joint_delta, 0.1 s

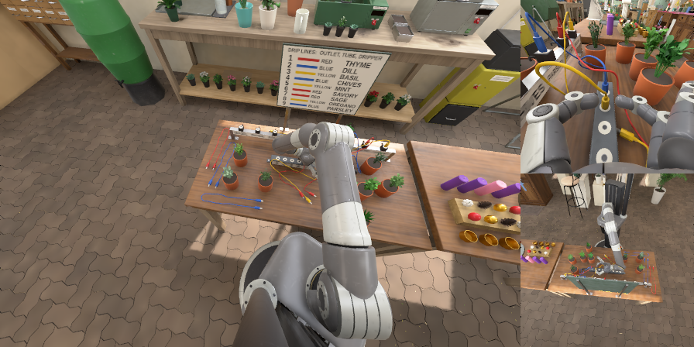R joints -33 74 16 75 142 -115 100, 620 182 75, 37 -88 -31, -92 -40 2, 25, tips 0 -25 158, 30 123 159, 0 23 160, -30 125 157. Torso joints 747. Base. Head 35 61. Camera -6 194 858, 40 28 -87, 57 -82 0

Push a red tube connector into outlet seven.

R483478506513518495498501t500500500i500503498m500500500r500500500 B500500500
